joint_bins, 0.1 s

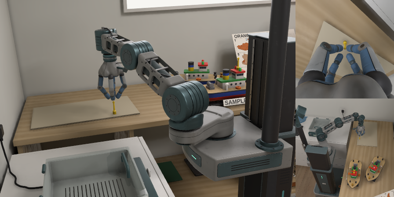R joints -31 95 56 34 45 90 -98, 370 -393 98, 0 0 -100, 98 -20 0, 21, tips 0 -20 158, 20 0 157, 0 20 158, -21 0 158. Torso joints 576. Base. Camera 548 1013 557, -22 -92 -32, -97 25 -4

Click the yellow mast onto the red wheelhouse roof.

124 132 135 121 129 128 127 32 128 129 128 128 128 128 128 127 128 129 128 128 128 128 128 128
